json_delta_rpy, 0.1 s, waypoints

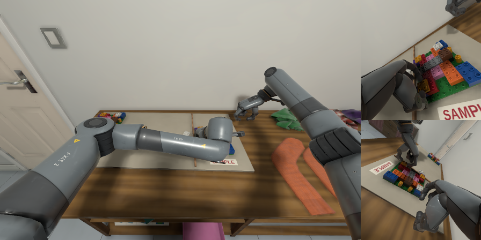R 678 -297 100, 0 1 -100, 4 100 1, 16, tips 17 23 108, 26 69 109, 6 44 75, -13 40 66. L 537 -92 49, 0 -1 -100, -96 -28 1, 14, tips 17 -25 108, 26 -66 109, 6 -45 65, -13 -42 58. Base. Head 3 38. Camera 137 4 505, 79 4 -61, 5 -100 0

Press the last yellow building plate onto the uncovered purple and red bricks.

{"right": {"position": {"x": 0.0, "y": 0.1, "z": 0.0}, "rotation": {"roll": 0.1, "pitch": 0.0, "yaw": 0.0}, "thumb": {"thumb_x": -0.3, "thumb_y": -0.2, "thumb_z": 0.0}, "index": {"index_x": -0.3, "index_y": 0.1, "index_z": -0.1}, "middle": {"middle_x": 0.0, "middle_y": 0.4, "middle_z": -0.5}, "ring": {"ring_x": -0.2, "ring_y": -0.1, "ring_z": 0.7}}, "left": {"position": {"x": 0.2, "y": -0.1, "z": -3.3}, "grip": 0.00, "thumb": {"thumb_x": 0.0, "thumb_y": -4.2, "thumb_z": -2.4}, "index": {"index_x": -1.0, "index_y": 5.4, "index_z": -2.2}, "middle": {"middle_x": 0.0, "middle_y": 0.0, "middle_z": -0.1}, "ring": {"ring_x": 0.1, "ring_y": 0.0, "ring_z": -0.1}}, "head": {"pan": -0.5, "tilt": 0.0}}
